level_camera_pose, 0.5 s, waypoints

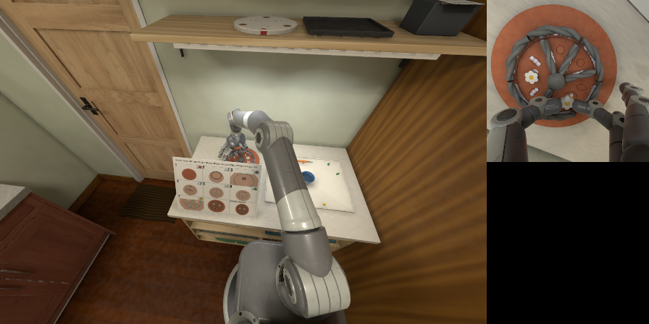R -49 795 714, -4 100 -3, -91 -5 -40, 16, tips 0 -22 158, 30 100 174, 0 18 161, -30 100 174. Base. Camera 1702, 0 77 63, 100 0 0
R488699429496600497409495460016t500500500i500500500m500500500r500500500 B500500500

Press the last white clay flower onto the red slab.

R485699429495600498410495457001t500504499m500495497r500501499
